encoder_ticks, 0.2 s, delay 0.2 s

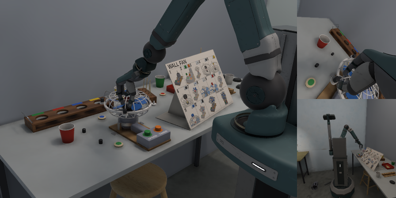R joints 66 15 130 -3 0, 263 -428 161, 0 -1 -100, 40 -92 0, 10, tips 15 29 124, 15 64 126, 7 44 71. Torso joints 638. Base. Camera 672 505 580, -44 -82 -37, -88 47 2
2804,2224,3525,2018,2046,10,15,29,124,15,64,126,7,44,71,638,0,0,2048

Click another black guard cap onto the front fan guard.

2799,2232,3521,2014,2050,2,15,33,124,16,56,126,6,44,73,638,0,0,2048
